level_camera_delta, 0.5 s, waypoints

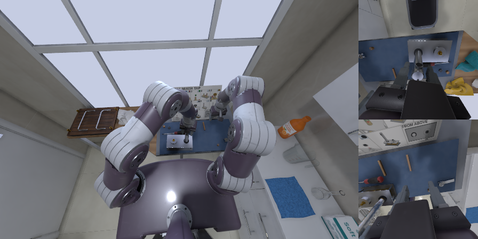R 253 723 467, 0 100 1, 100 0 7, 52. L 52 704 347, 0 100 -1, -98 0 21, 45. Base. Camera 922, 0 84 54, 100 0 0

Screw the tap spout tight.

R500500500 L501500500500473500514 B500500500
